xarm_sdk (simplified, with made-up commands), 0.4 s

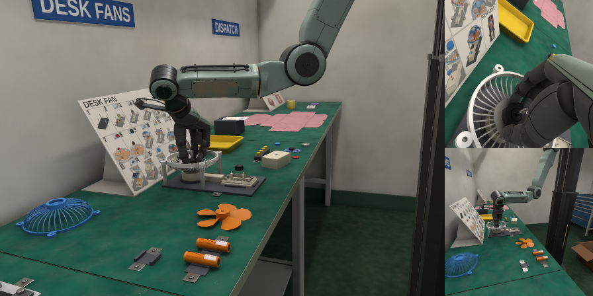R 555 95 875, 1 0 -100, -11 -99 0, 37, tips 19 26 149, 31 81 150, 8 82 150, -13 52 67. Base. Camera 88 969 1156, 38 -89 -25, -93 -37 -6
arm.set_servo_cartesian([555.5, 94.7, 874.7, -180.0, -0.4, -6.2])
arm.set_gripper_position(269)
arm.move_thumb(18.8, 25.8, 149.2)
arm.move_index(30.9, 80.8, 150.4)
arm.move_middle(8.3, 82.0, 150.1)
arm.move_ring(-13.3, 52.2, 67.2)
base.move(0.0, 0.0, 0.0)

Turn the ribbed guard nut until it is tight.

arm.set_servo_cartesian([554.6, 95.1, 874.7, -180.2, 0.1, -1.7])
arm.set_gripper_position(306)
arm.move_thumb(18.5, 23.0, 149.2)
arm.move_index(30.9, 84.5, 150.3)
arm.move_middle(8.3, 85.6, 150.0)
arm.move_ring(-13.3, 52.3, 67.3)
